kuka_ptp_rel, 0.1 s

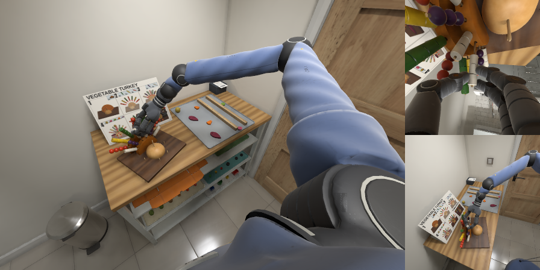R joints 98 49 -107 110 -33 15 -20, 774 -49 168, 12 72 -68, -99 8 -10, 9, tips 0 -17 176, 15 15 178, -15 14 178. Torso joints 708. Base. Camera 127 -49 668, 62 -37 -69, -51 -86 0

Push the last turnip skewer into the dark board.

PTP_REL {A1 -0.13, A2 0.01, A3 -0.03, A4 -0.06, A5 0.06, A6 -0.03, A7 -0.13}
GRIP(0.0)
